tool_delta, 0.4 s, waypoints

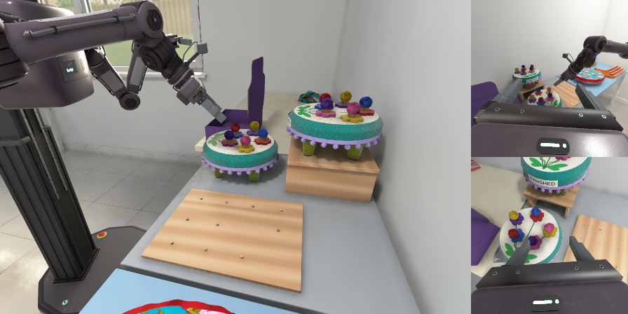R -51 181 649, 65 75 12, 18 0 -98, 80. L -216 12 934, 64 7 -76, -77 12 -63, 110. Base. Camera 414, -1 44 90, 100 2 0

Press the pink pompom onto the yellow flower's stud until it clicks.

done
